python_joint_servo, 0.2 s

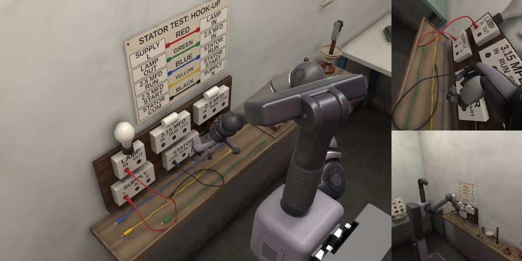R joints 138 35 10 112 42 -11 -117, 488 -134 142, 10 4 -99, 58 81 9, 8, tips 15 25 90, 15 54 92, 5 36 62, -8 34 55. Torso joints 822. Base. Camera -167 515 1181, 52 -50 -70, -70 -71 -1
arm.servo_j([2.402, 0.613, 0.178, 1.962, 0.730, -0.196, -2.050])
arm.gripper.move(0.008)
arm.move_thumb(0.015, 0.025, 0.090)
arm.move_index(0.015, 0.054, 0.092)
arm.move_middle(0.005, 0.036, 0.062)
arm.move_ring(-0.008, 0.034, 0.055)
torso.move(0.822)
base.move(0.000, 0.000, 0.000)

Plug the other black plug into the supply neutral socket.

arm.servo_j([2.315, 0.578, 0.151, 1.874, 0.844, -0.304, -1.860])
arm.move_index(0.014, 0.054, 0.092)
arm.move_ring(-0.008, 0.034, 0.056)
